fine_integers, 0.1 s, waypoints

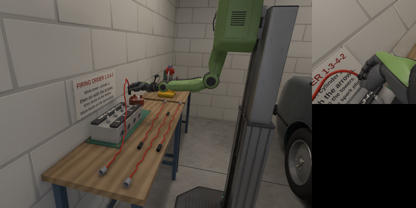R 608 -128 215, 77 59 -26, 62 -78 6, 8, tips 14 35 123, 23 58 124, 6 59 124, -10 42 56. Base. Camera 149 983 516, 23 -92 -32, -97 -26 3
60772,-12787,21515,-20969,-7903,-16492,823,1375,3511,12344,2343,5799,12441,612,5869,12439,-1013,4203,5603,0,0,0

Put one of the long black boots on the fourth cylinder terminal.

61971,-11848,19315,-20360,-7128,-16806,0,1766,6033,11281,2132,4760,12036,546,4716,11906,-1011,4207,5595,-4,0,2
